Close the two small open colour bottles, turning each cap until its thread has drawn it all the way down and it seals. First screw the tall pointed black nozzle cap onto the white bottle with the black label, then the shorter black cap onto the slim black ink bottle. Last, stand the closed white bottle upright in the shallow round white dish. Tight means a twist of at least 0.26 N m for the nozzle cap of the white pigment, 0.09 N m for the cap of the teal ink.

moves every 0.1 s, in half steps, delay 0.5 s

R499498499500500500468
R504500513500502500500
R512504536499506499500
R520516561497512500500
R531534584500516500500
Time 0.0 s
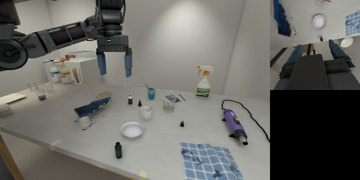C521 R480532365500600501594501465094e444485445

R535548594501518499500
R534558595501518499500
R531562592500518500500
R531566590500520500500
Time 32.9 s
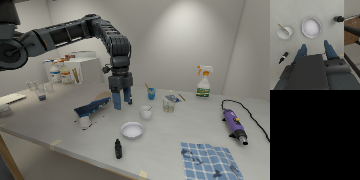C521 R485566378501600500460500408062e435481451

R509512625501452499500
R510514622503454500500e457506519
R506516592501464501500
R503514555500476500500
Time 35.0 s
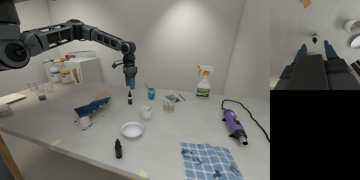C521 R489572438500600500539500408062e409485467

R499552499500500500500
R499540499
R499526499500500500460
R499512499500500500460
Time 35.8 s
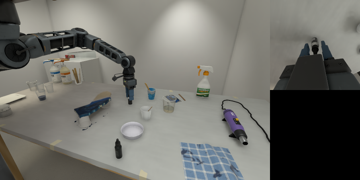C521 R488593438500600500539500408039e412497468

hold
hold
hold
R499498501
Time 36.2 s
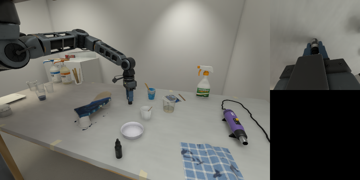C521 R488594438500600500539500408026e412498468

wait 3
R499474493
R499452482
R502448445500498500500
R506456405
R509466388
R507474384
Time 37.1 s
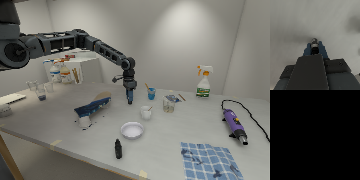C521 R487594438499600500539500408026e411497468

R506480383e566486461
R506484383e567486457
R507488381500498500500
R506492380
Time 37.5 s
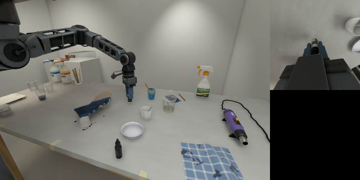C521 R489584424500600500540500408026e418490464

R507500381
R506510388
R504518418
R501520455
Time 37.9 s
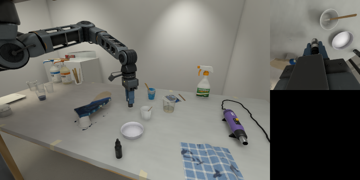C521 R490580398500600500540500408026e433488455

R499514479
hold
hold
hold
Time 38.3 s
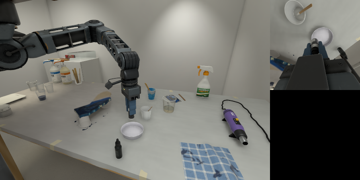C521 R492582373500600500541500409026e448490442

hold
hold
R499496501
hold
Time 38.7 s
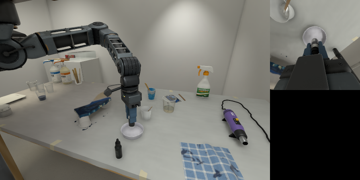C521 R492585369500600500541500409026e450492441

hold
hold
R497508500
R497522500
R500526500
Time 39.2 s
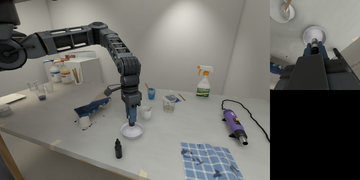C521 R492584370500600500541500409026e450492441

R501524499
R499520499
R497516497500500500500
R499510499
R499506499
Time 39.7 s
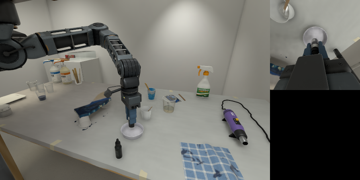C521 R492588370500600500541500409026e451495441

R499504499
hold
hold
R499504499500500500516
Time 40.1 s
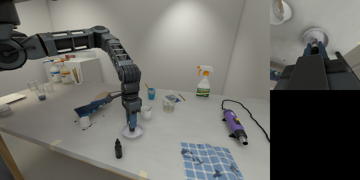C521 R492593370500600500541500409026e451498441

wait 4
R499498499
hold
hold
R499486499
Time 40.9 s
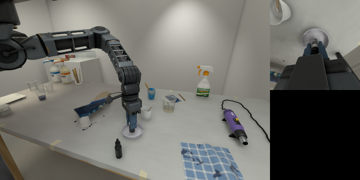C521 R492594370500600500541500409034e452498441

R499468499
R497446500
R497428500
R499418499
R500412500
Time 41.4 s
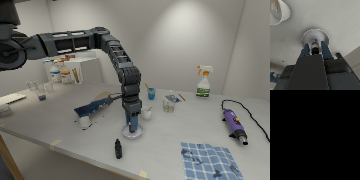C521 R492594370500600500541500409042e451498441

R499424499
R499446499
R499468499
hold
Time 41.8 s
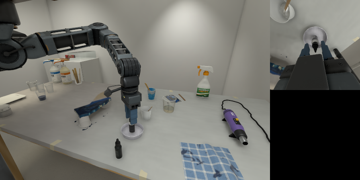C521 R492581370500600500541500409042e449489442

hold
R499498499
hold
hold
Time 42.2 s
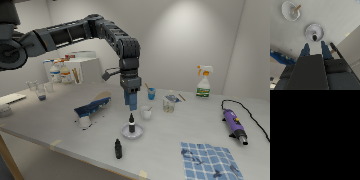C521 R492567370500600500541500409042e446482442

hold
R500498497
hold
hold
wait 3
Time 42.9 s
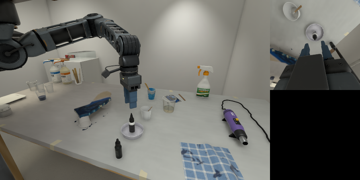C521 R493566370500600500541500409042e446482442

hold
hold
hold
hold
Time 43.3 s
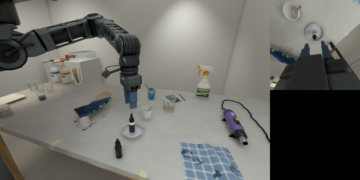C521 R493566370500600500541500409042e446482442

hold
hold
hold
hold
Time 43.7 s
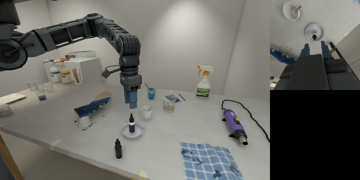C521 R493566370500600500541500409042e446482442

done
